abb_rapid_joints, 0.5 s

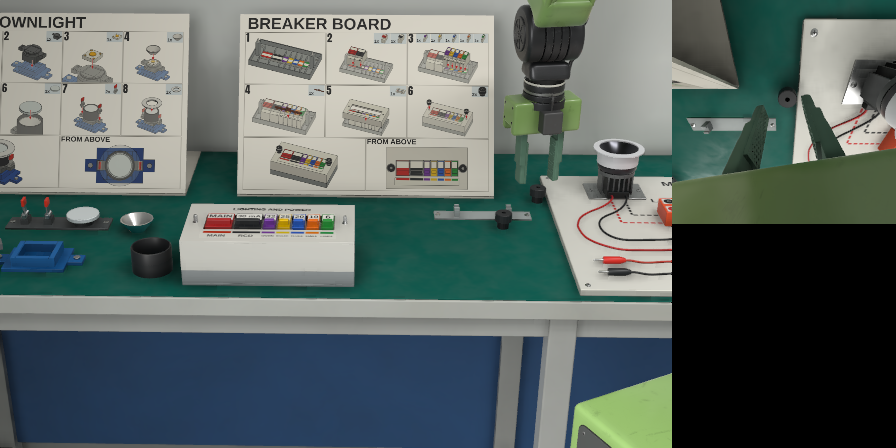R joints 18 58 90 0 32 -5, 907 -280 35, 0 0 -100, -23 -97 0, 44. Torso joints 736. Base. Camera -427 755 744, 81 -41 -43, -45 -89 0
MoveAbsJ [18.3,57.6,90.3,-0.1,31.9,-4.9], vmax, fine, tool0;
g_MoveTo 43.9;
Set_torso [736.3];
Set_base [0.0,0.0,0.0];

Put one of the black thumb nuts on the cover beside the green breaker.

MoveAbsJ [18.6,57.9,90.1,-0.1,31.9,-5.2], vmax, fine, tool0;
g_MoveTo 38.2;
Set_base [-0.1,-0.1,0.0];
